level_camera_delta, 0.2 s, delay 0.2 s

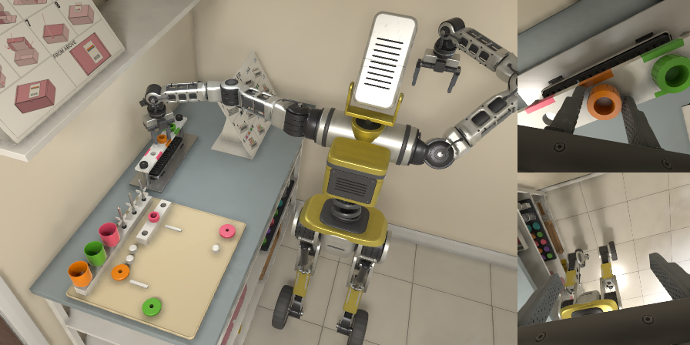R 623 835 1305, 0 100 0, 94 0 -34, 110. L -365 1128 1345, 0 100 0, 83 0 56, 47. Base. Camera 1250, 1 70 72, 100 -2 0

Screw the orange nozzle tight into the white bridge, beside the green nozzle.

L500500500500397500500
